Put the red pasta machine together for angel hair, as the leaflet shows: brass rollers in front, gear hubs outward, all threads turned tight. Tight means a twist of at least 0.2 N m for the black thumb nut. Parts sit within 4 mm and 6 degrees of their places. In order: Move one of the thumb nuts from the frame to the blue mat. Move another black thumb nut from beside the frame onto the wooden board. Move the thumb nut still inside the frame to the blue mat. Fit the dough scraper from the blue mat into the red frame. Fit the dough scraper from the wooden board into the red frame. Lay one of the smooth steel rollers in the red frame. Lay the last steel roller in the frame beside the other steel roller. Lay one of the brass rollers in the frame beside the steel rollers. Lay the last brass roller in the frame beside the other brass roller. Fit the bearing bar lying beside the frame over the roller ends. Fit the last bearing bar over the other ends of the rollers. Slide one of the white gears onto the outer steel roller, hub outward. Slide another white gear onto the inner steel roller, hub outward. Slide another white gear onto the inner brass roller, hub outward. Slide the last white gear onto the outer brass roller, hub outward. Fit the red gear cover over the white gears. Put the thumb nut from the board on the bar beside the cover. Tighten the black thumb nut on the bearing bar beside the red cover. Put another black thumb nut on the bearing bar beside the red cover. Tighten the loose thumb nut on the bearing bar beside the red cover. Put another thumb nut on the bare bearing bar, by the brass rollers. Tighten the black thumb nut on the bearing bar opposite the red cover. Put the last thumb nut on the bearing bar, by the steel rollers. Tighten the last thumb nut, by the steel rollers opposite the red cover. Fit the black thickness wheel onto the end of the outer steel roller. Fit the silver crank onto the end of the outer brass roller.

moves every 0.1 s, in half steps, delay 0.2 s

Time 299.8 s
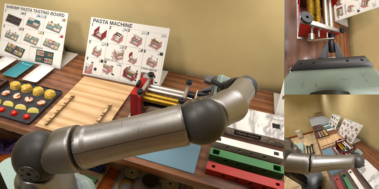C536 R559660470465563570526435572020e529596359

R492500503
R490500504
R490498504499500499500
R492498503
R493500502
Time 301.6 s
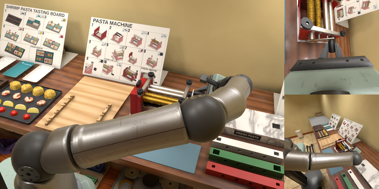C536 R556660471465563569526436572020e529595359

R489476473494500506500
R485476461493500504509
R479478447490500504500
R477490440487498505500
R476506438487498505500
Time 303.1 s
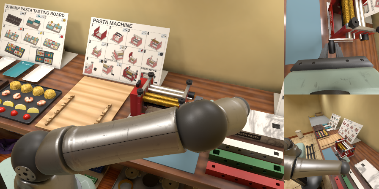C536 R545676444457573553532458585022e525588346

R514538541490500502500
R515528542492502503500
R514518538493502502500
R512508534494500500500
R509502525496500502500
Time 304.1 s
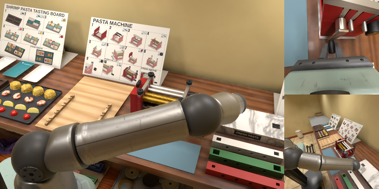C536 R550688459454577544533468589022e530600368

hold
hold
R497500500
R497500500499500501513
hold
hold
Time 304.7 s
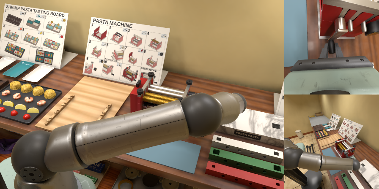C536 R550688459454577544533468589021e530600368

hold
hold
hold
R514478485
R529452472500500500507
R541428462
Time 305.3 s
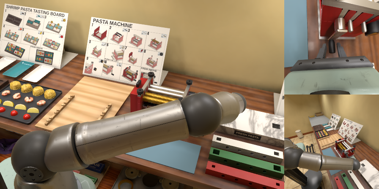C536 R550688459454577544533469589034e530600369

R548416461500500500525
R550406465
R547408470500500500513
R538424478
R525446485
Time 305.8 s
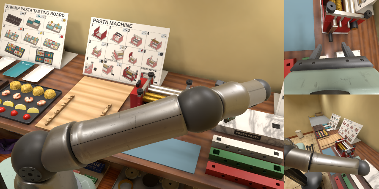C536 R563665449455577544533469589079e528593364

R514472494
hold
hold
hold
hold
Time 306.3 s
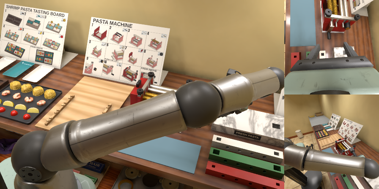C536 R567656446454578544533469589080e527590364

hold
hold
hold
hold
hold
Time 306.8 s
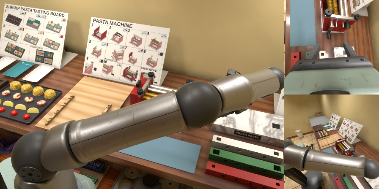C536 R567656446454577544533469589080e527590364

hold
hold
hold
hold
hold
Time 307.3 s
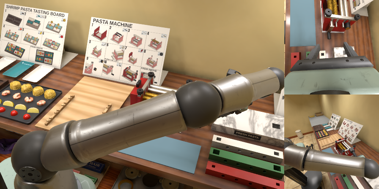C536 R567656446454577544533469589080e527590364

done
